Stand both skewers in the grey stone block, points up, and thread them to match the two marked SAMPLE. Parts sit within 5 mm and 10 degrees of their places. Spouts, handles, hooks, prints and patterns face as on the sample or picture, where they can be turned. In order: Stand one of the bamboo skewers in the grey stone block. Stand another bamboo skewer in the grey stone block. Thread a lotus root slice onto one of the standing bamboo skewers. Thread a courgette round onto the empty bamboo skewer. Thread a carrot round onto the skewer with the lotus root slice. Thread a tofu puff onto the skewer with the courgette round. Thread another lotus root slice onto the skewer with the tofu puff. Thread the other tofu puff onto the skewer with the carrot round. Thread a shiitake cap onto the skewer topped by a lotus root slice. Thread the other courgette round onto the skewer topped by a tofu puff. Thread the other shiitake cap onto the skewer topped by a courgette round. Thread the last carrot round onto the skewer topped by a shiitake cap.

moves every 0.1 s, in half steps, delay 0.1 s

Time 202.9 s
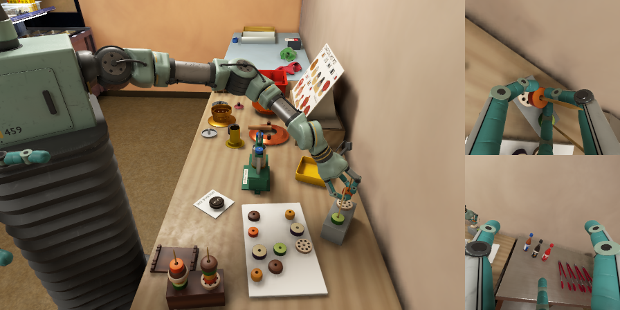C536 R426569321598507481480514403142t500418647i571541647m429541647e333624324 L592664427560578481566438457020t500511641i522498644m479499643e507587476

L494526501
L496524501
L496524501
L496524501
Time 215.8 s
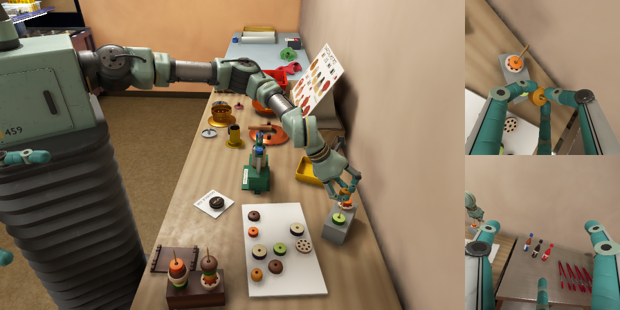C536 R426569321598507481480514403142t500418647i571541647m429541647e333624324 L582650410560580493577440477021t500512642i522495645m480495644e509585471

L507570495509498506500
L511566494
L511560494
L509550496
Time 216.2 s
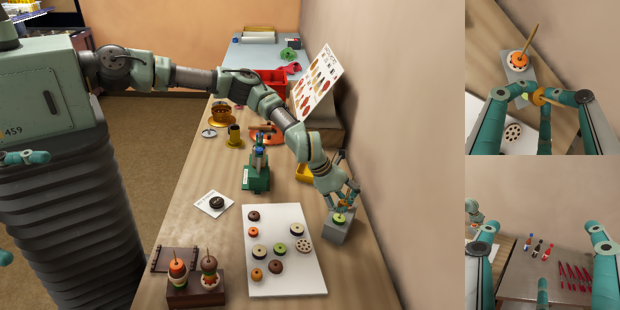C536 R426569320598507481480514403142t500418647i571541647m429541647e333624324 L583661410557582498579444475021t500512642i522495645m480495645e509591465

L505540497
L502530498
L500522500
L498514500
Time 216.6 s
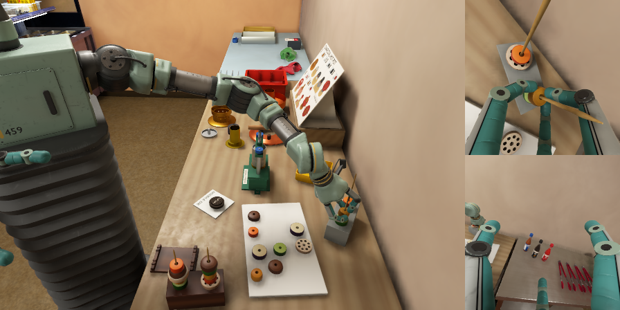C536 R426569321598507481480514403142t500418647i571541647m429541647e333624324 L585668409557582498579445475021t500512642i522495645m480495645e508595461

hold
hold
hold
L500496500i492501498m507501498
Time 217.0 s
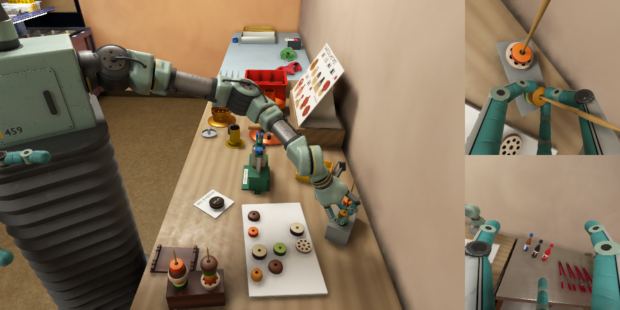C536 R426569321598507481480514403142t500418647i571541647m429541647e333624324 L585670409557582498579445475021t500512642i522495645m480495645e508596461

L502492500t500501500i499500500m501500500
L504488501t500502500i501499500m499499500
L506488499t500503500i502498500m498498500
L506486499t500504501i503498500m497498500
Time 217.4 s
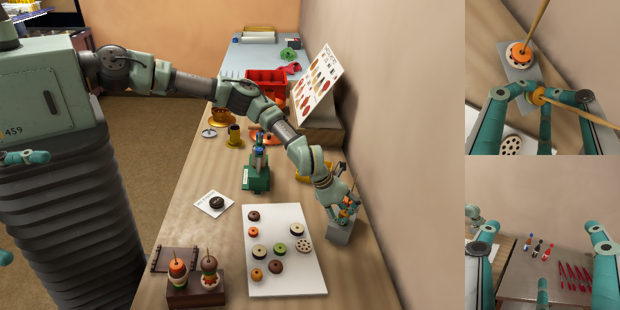C536 R426569321598507481480514403142t500418647i571541647m429541647e333624324 L585669409557582498579445475024t500513642i523494645m479495645e508596460

Lt500511502i506494500m494494500
L502490500t500515504i507492501m492491501
L498488502t500515503i504492501m494492501
L498470500t500510503m497494501
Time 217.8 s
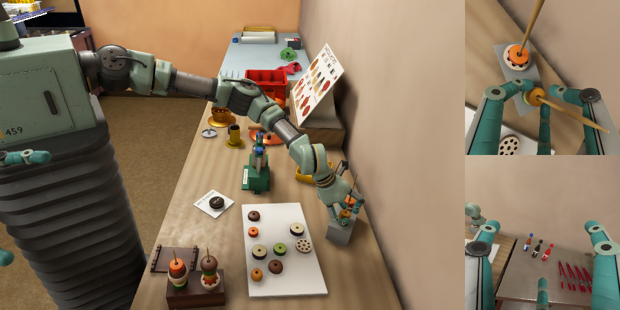C536 R426569321598507481480514403142t500418647i571541647m429541647e333624324 L586668409557582498579445475039t500523644i528489646m473489645e508596460

L496446497t500506501i500497500
L496416497t500503501
L494394497t500505500i503497500m496497500
L496382499t500508500i506496500m493496500
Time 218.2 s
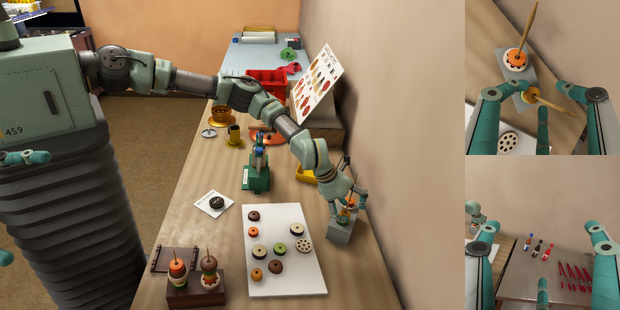C536 R426569321598507481480514403142t500418647i571541647m429541647e332624324 L587662408557582498579445475051t500534646i529484646m471484646e509593461

L494384499
L490390500500498500500i504497500m496497500
L480402498500494498500
L459432492499484496500e503476505
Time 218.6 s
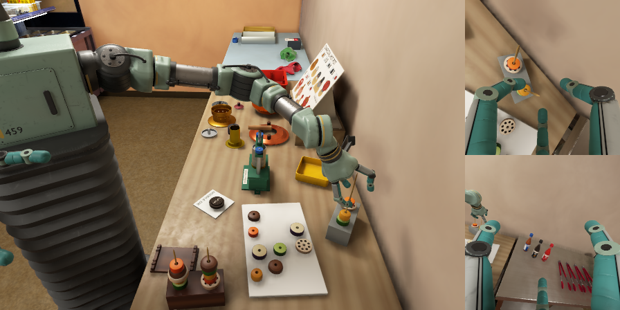C536 R426569321598507481480514403142t500418647i571541647m429541647e332624324 L586645408557582498579445475066t500541646i535480646m465480646e510586465

L436472484498472491500
L421520475496462489500
L417556468494458489500
L417580466494456489500
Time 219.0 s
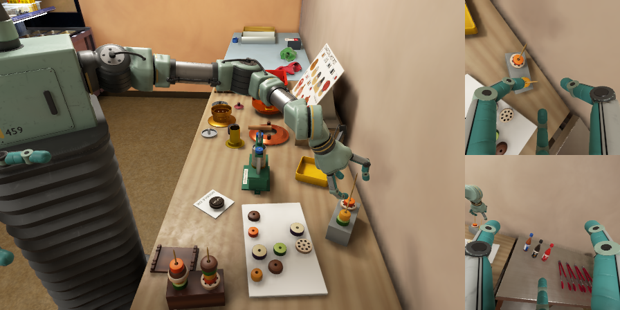C536 R426569321598507481480514403142t500418647i571541647m429541647e332624324 L579638406560580504580442485067t500542646i535479646m464479646e510583466

L421590466492456488500
L421594466494456489500
L423594467492456486500
L421594466494454487500
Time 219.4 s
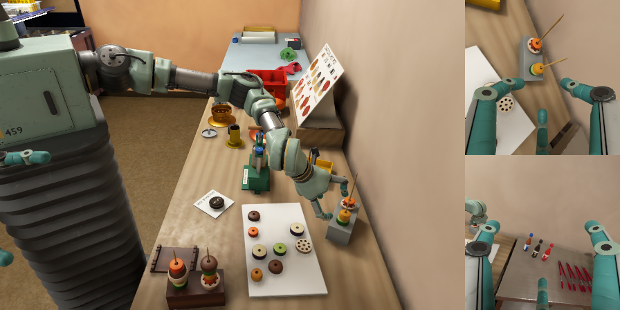C536 R426569320598507481480514403142t500418647i571541647m429541647e333624324 L566651401562577516577437506067t500542646i535479646m464479646e509592458

L425594467494456487500
L434596473494458489500
L449594480494464491500
L473586493495472493500
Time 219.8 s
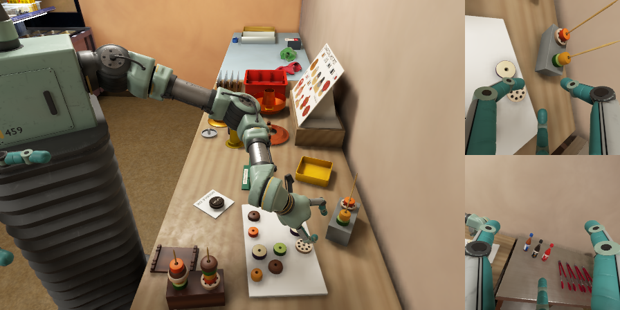C536 R426569320598507481480514403142t500418647i571541647m429541647e333624324 L555667396562573528569432526067t500542646i535479646m464479646e506604446

L493570503497482495500
L502546509
hold
hold
